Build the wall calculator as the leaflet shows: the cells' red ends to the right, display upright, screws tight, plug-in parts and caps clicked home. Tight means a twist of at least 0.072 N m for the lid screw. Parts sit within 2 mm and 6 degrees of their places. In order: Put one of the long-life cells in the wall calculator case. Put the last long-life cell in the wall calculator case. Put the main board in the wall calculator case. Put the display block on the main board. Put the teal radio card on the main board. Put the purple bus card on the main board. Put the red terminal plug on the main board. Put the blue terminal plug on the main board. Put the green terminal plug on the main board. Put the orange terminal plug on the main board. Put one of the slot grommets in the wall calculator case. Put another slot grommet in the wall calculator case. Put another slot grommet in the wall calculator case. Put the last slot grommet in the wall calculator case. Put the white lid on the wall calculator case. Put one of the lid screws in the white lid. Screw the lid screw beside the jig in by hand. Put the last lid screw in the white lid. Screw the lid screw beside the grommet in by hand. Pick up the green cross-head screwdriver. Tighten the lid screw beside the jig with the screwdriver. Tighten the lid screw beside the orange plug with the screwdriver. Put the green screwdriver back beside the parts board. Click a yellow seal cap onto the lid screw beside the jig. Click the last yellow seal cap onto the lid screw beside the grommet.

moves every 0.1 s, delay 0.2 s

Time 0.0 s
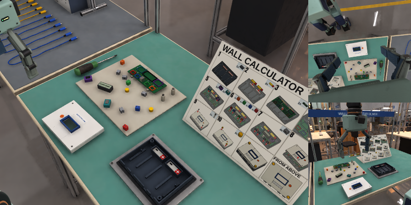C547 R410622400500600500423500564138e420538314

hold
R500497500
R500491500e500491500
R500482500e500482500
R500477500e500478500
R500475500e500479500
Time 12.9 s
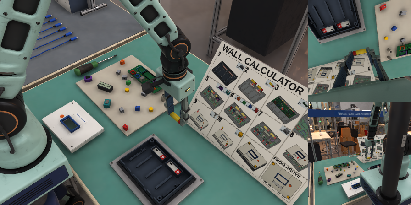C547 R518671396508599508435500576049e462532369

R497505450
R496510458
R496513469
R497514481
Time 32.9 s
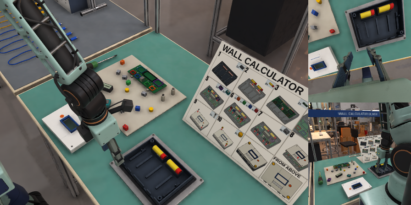C547 R470676368510599509564501424055e419531372

R503485519498489500500
R506487530497484500500
R508491536497482500500
R508496539498482500500
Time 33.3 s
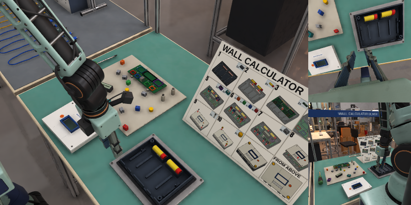C547 R471671371509599508571499430031e415530373

R508499540498482500500
R508500540498481500500
R508500538498482500500
R508500538498482500500
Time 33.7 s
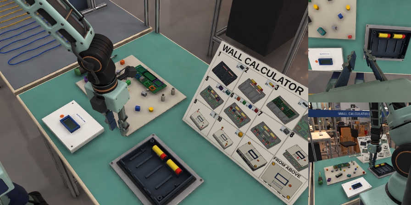C547 R474669388507600506587497452031e412532380

R508500539499482500500
R508500540499482500500
R508500539499482500500
R508500538499482500500
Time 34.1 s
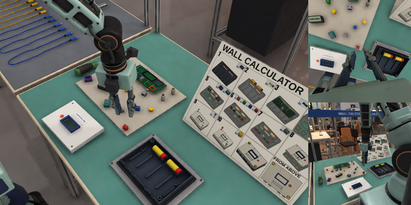C547 R477669405505600504597496477031e413537388

R508500538499482500500
R508500539499481500500
R508500539499481501500
R508500538499482501500
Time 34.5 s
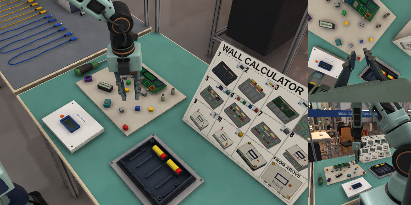C547 R481669422503600503600497505031e416542395

R508500539499482500500
R508500540499482500500
R508500540499482501500
R508501538500482501500
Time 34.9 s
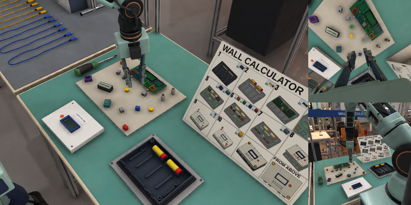C547 R484669438501600501595498533031e419550402

R508502536500483501500
R507503533500484501500
R504506523500489500500
R502507510
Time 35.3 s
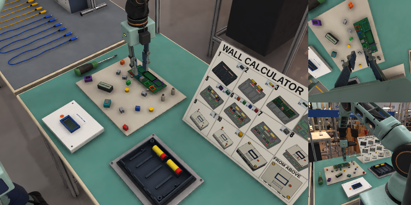C547 R488669455499600500583501556031e425560408

R500504502501499500500
R500501500
hold
hold
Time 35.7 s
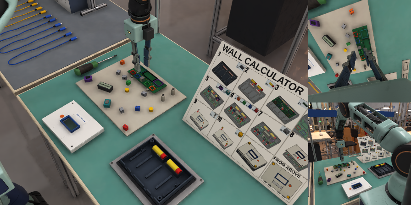C547 R489671461499600499576501565031e427566410

hold
R500505500
R500512501
R499521501
R499526501500499499500
